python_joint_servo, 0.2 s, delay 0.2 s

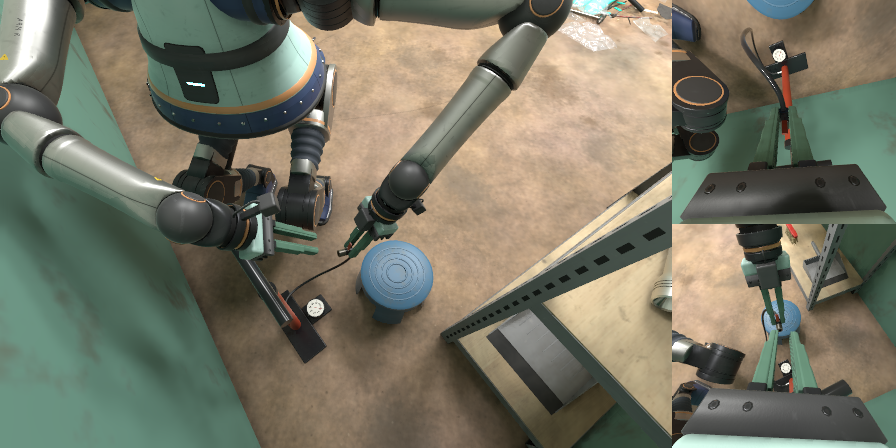R joints 78 -12 -97 63 -66 52 -45, 350 251 583, -29 60 -75, 94 33 -10, 17. L joints 57 92 -102 121 80 -27 -31, 297 320 467, 26 -37 -89, 82 57 0, 13. Torso joints 36. Camera 566 363 1117, -44 -12 -89, -21 98 -3
right.servo_j([1.364, -0.203, -1.691, 1.099, -1.145, 0.900, -0.785])
right.gripper.move(0.017)
left.servo_j([0.990, 1.602, -1.781, 2.113, 1.405, -0.472, -0.534])
left.gripper.move(0.013)
torso.move(0.036)

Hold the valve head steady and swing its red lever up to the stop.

right.servo_j([1.487, -0.191, -1.762, 1.149, -1.162, 0.883, -0.386])
right.gripper.move(0.060)
left.servo_j([0.852, 1.536, -1.874, 1.890, 1.433, -0.309, -0.621])
left.gripper.move(0.000)
